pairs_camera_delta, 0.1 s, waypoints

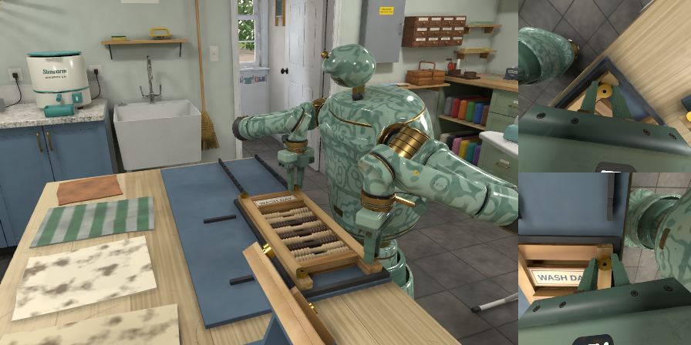R 116 42 1212, 1 93 37, 84 -20 50, 25. L 251 182 846, 2 93 37, -60 30 -74, 25. Base. Camera 1420, -1 -93 -37

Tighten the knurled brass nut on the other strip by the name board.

R: position x=+0 y=+1 z=-1 rotation rx=+0.1 ry=+8.2 rz=+3.0 grip=-24 | L: position x=+0 y=+0 z=-1 rotation rx=+0.1 ry=+8.4 rz=+3.3 grip=-24 | base forward=+0 left=+0 turn_left=+0.0
